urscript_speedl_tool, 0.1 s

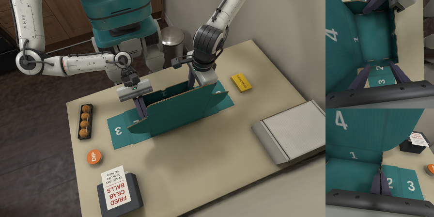R -103 645 256, 25 70 -67, -94 0 -35, 2. L 99 581 354, 0 100 0, -35 0 94, 72. Camera 1471, -5 90 44, 100 5 0

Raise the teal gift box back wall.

speedl(in_tool([0.000, 0.001, 0.000, 0.00, 0.00, 0.00]), a=5) # right
rq_move(255) # right
speedl(in_tool([-0.156, 0.025, -0.064, -0.02, 0.00, -0.89]), a=5) # left
rq_move(192) # left
